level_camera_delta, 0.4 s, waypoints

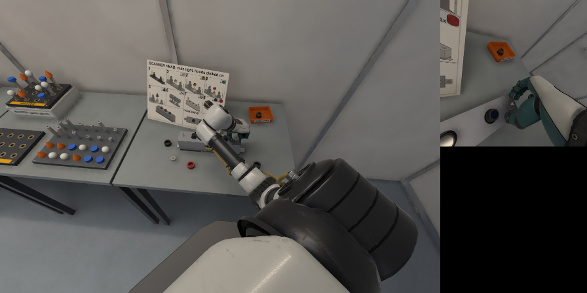R 72 624 521, 1 100 0, 85 -1 53, 35, tips 14 22 124, 24 71 125, 6 72 125, -10 40 66, -22 39 60. Base. Head -41 53. Camera 1539, 0 80 60, 100 0 0

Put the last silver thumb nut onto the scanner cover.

R471436494500453500499t500500500i500500500m500500500r500500500l500500500 B500500500
